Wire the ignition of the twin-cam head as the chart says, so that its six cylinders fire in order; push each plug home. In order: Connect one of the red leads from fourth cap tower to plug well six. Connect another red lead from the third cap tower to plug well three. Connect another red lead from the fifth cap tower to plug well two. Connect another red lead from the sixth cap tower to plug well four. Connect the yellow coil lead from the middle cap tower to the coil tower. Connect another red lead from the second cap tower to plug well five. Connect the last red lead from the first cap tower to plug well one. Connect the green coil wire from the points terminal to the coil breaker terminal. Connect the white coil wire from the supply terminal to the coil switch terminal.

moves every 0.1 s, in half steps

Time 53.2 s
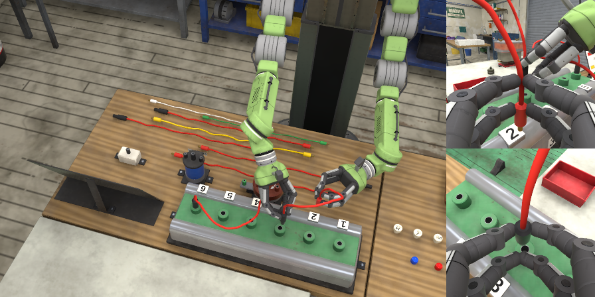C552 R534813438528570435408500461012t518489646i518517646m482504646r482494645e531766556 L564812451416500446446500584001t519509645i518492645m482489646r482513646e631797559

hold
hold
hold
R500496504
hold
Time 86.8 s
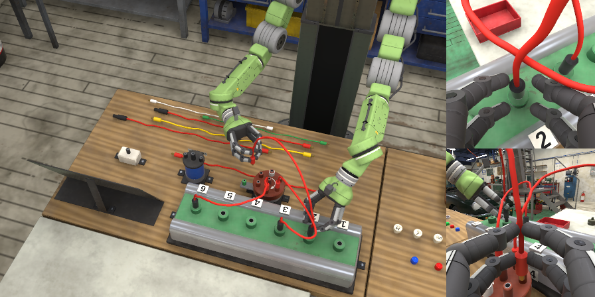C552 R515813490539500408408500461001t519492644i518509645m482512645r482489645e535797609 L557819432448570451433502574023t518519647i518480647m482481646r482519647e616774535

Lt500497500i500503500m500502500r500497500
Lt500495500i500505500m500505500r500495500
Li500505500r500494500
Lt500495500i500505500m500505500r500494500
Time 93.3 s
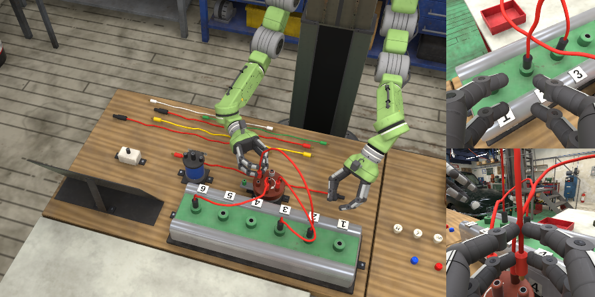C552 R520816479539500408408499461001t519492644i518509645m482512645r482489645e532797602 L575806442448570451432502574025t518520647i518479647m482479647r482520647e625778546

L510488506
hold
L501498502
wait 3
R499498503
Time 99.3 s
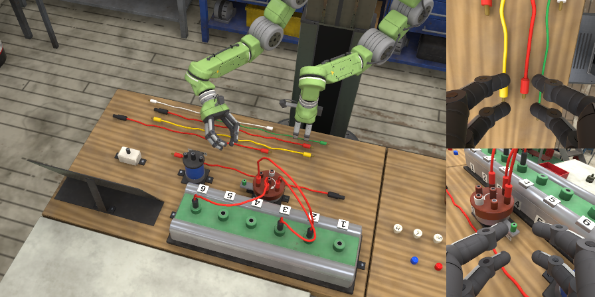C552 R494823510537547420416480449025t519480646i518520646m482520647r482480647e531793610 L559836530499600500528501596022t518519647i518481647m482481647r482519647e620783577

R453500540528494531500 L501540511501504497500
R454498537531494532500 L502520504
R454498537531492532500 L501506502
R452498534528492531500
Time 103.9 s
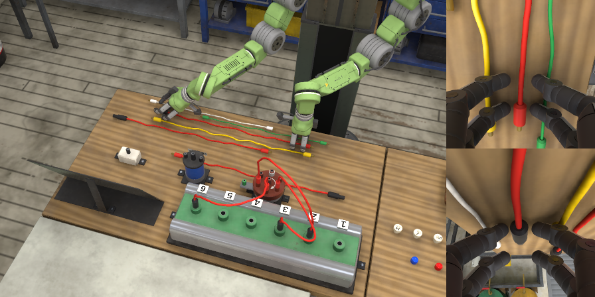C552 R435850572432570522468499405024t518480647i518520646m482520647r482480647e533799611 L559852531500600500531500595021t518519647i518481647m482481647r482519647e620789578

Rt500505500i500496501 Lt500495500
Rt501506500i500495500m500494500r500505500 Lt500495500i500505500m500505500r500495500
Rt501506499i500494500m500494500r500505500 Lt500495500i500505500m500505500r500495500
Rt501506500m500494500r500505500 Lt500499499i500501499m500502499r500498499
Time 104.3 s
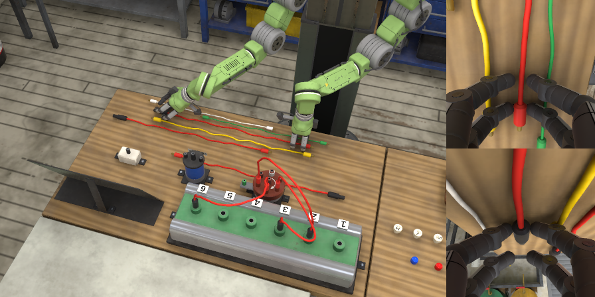C552 R435849572432570522468499405018t518484647i518518647m482514647r482485647e533799611 L559852531500600500531500595011t518513647i518486647m482485647r482515647e620789578

Rt500504500i500494500m500494500r500505500 Lt500484491i500524487m500525487r500475487
Rt500501500i500499500m500494500r500505500 Lt500471481i500540471m500543470r500457470
Ri500499499m500494500r500505500 Lt500468478i500543465m500547463r500453463
Rr500505500 L500502500t500466475i500546461m500549459r500451459
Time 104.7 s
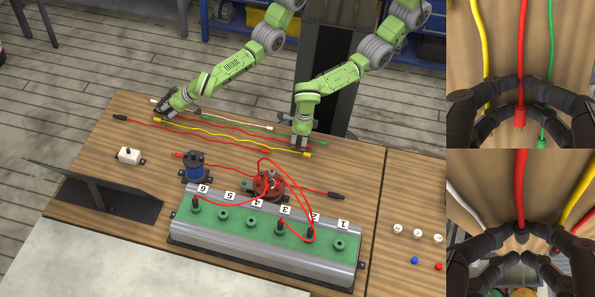C552 R435849572432570522468499405016t518486647i518518647m482506647r482492647e533799611 L559853531500600500531500595002t518509644i518491644m482488645r482512645e620789578

Rt501512495i500484494m500487493r500512494 Lm500548460
Rt501529484i500460477m500464473r500536475 Lt500467476r500451460
Rt501542469i500444453m500450448r500549450 Li500545462
Rt501544464i500443445m500449441r500551443 Lm500548461
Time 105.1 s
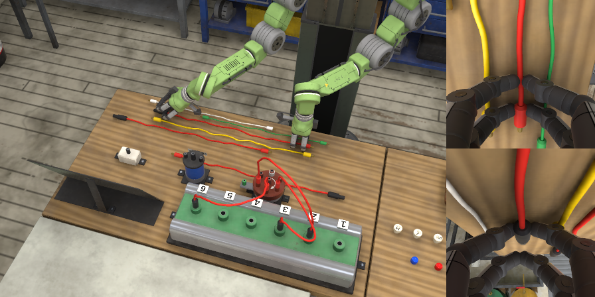C552 R435850572432570522468499405011t518489646i518516646m482503645r482494645e533799611 L559853531500600500531500595001t518508644i518491644m482489645r482512645e620789578

Ri500443446m500450443r500550445 L501500502r500452461
R504500503t500542466r500550446 L499494503
R505490502i500443448 L498484501
R507474501t500541467i500442446 L496470502t500467477m500547461
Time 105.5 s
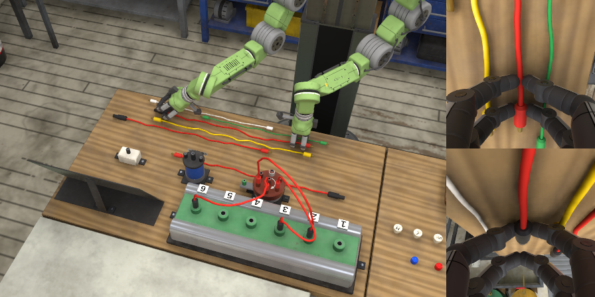C552 R435850572433570522468500405010t518490645i518517646m482503645r482495645e533799611 L559852531500600500531500595001t518508644i518491644m482489645r482512645e620789578

R507460501t500538473i500445455m500453453r500547455 L499460503
R509458500t500533479i500450464m500457462r500543464 L497458504
R508462498t500528483i500456471m500462470r500537472 L499464503i500545463
R504476500t500523488i500463479m500469478r500530480 L501478502
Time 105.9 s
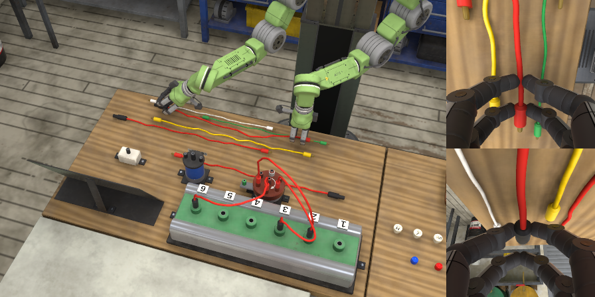C552 R436841572433570522468499405011t518489646i518516646m482503645r482495645e534798612 L558843531500600500531500595001t518508644i518491644m482489645r482512645e620786578

Rt500522489i500465482m500471481r500528482 Lm500547462
Lt500468477
Lr500452462
R503498501 Li500544463
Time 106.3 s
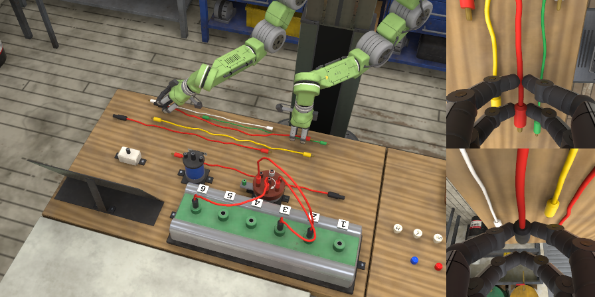C552 R436840572433571522468500405012t518488646i518516646m482504645r482494645e534798611 L558843531500600500531500595001t518509644i518491644m482489645r482512645e620786578

hold
R504496500 Li500545463r500452461
Lt500467477m500547461
hold
hold
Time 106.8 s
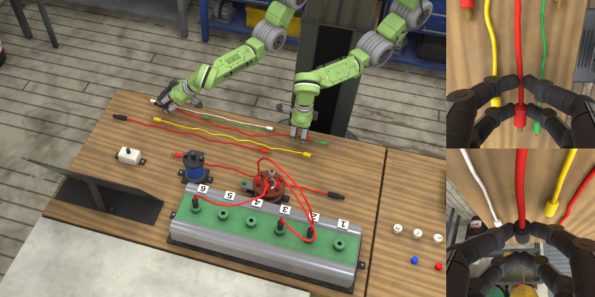C552 R436840572433570522468500405012t518488646i518516646m482504645r482494645e534798612 L558843531500600500531500595001t518508644i518491644m482489645r482512645e620786578

R503488501 L503488501
R507476497 L502476499m500547462
R518460487 L507466492t500468477
R530446475 L513462485i500544463r500452462
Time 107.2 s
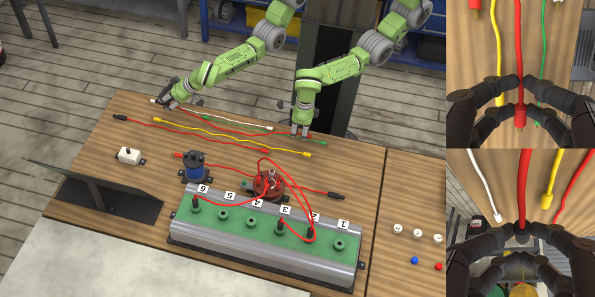C552 R439834570433570522468500405012t518488646i518516646m482504645r482494645e534797611 L559837530500600500531500595001t518509644i518491644m482489645r482512645e619784577

R547438458t500525486i501462478m500468477r500532478 L517466474501500502500
R561438447t500530482i501457472m500463471r500537472 L521470466500498504500r500452461
R568440439498502496500t500533478i501452466m500459464r500541466 L524472462497494512500t500467477i500545463m500547461
R569440436495504494500t500537474i501449459m500455457r500545459 L527474463497492521500
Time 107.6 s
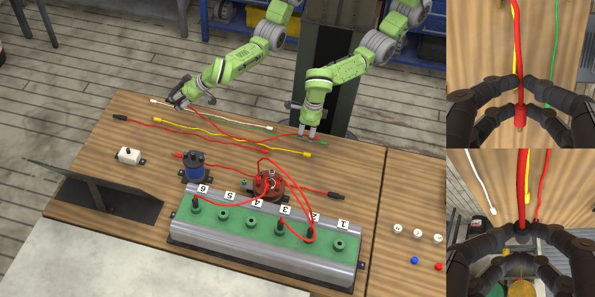C552 R451821558434572522468499405011t518489646i518516646m482503645r482494645e534794608 L563831523493600499528503596001t518508644i518491644m482489645r482512645e621782576

R571438435490506487500t500540470i500446453m500452451r500548453e488480457 L524476462496488529500e518502505
R572436437485510483500t500543466i500443446m500450444r500550446 L521476461496486533500
R569436436481514478500 L514478460495484536500m500547462
R568436437476516474500t501542466 L504482458495484536500t500468477e521524508
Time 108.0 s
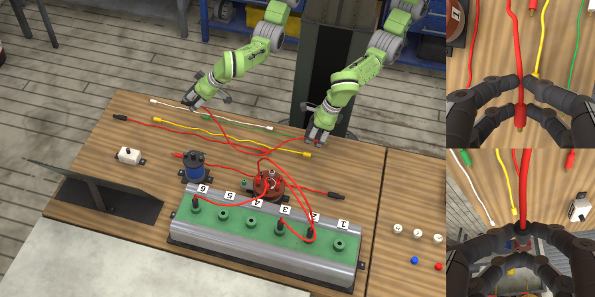C552 R465810546443580518461493408011t518490645i518516646m482503645r482495644e532788599 L565827515473596495518510598001t518508644i518491644m482489645r482512645e628784578

R568436437474514473500t501542467 L495484456495484536500r500452462e513528498
R568438437476514472500e494458478 L490484456495486536500i500544463e512520501
R567438435476516472500 L488484457495486536500
R561438433476516472500 L489484459495484536500i500545463r500452461
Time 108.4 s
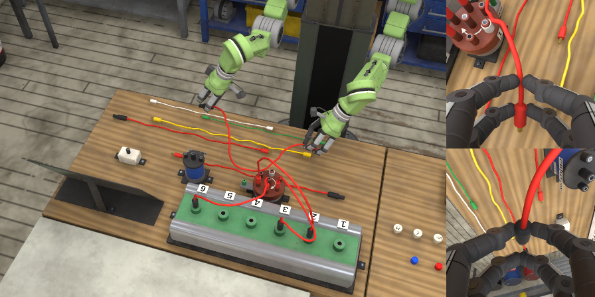C552 R481796529463593506448485416011t519490645i518516646m482503645r482495644e530776590 L562823503447584487501517599001t518508644i518491644m482489645r482512645e630788578

R556436431476516472500 L488482457495484536500m500547461
R549436426474516473500 L488484457495484536500t500467477
R539434419474514473500 L488486457495484536500
R531436417474514473500 L488486457495484536500
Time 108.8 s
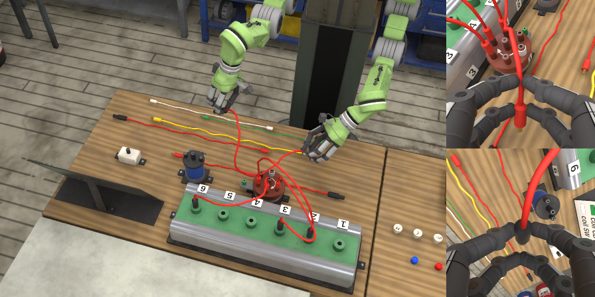C552 R492782512482598492436482425011t519490645i518516646m482503645r482495644e528758582 L559819493429567477485518597001t518508644i518491644m482489645r482512645e632791578

R526436415474514473500 L488486457495484536500
R526436415474514473500 L487486458493484537500t500468477m500547462
R529434416474514473500t499541468i501443445r500550447 L487488458494484538500r500452462
R527434416472516473500 L488488457496484537500i500544463
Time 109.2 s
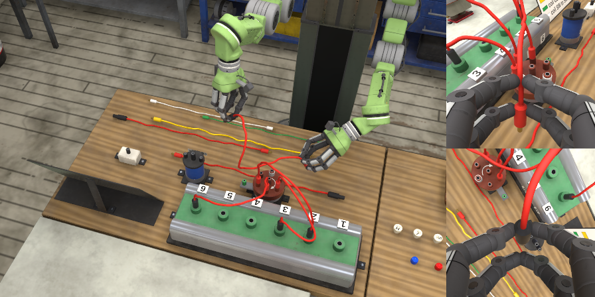C552 R498769493500597476425484436011t518490645i518516646m482503645r482495644e524746573 L556816483417545466469515594001t518508644i518491644m482489645r482512645e632794578

R526436415472516473500 L490492456495484536500
R526438415472514473500 L489492454495484536500r500452461
R527444412472514473500 L489494454495484536500i500545463
R525456408472516473500 L489494454495484536500m500547461
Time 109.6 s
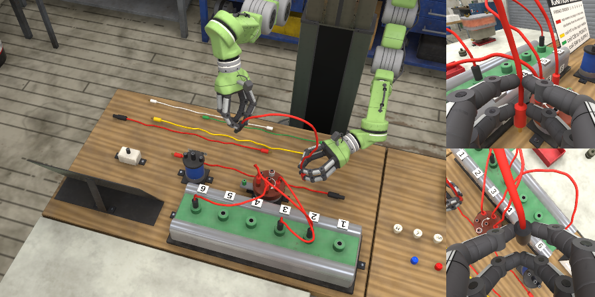C552 R503758477513591460417488446010t517490645i518516646m482503645r482495644e520739564 L553814474413524456457509590001t518508644i518491644m482489645r482512645e632797575

R525474404472516473500 L489494459494486534500t500467477
R524490402473516475500 L491494462495486531500
R523508405474514477500 L493496472498490523500
R521522413476512478500 L497496484498494514500
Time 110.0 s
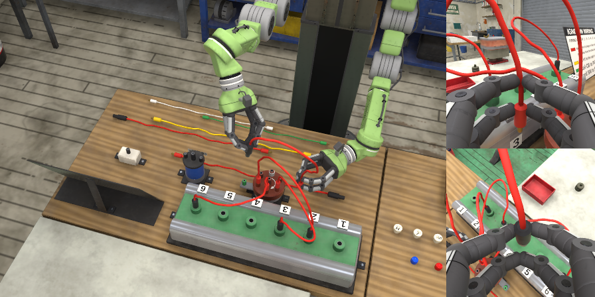C552 R510756453525577442410497457010t517490645i518516646m482503645r482495644e519738557 L551812464415502448448501585001t518508644i518491644m482489645r482512645e630799570

R516546435481510483500 L499496494499496507500t500468477m500547462
R509568458486508489500 L500498500499498503500r500452462
R504590480 Li500544463
R500604496
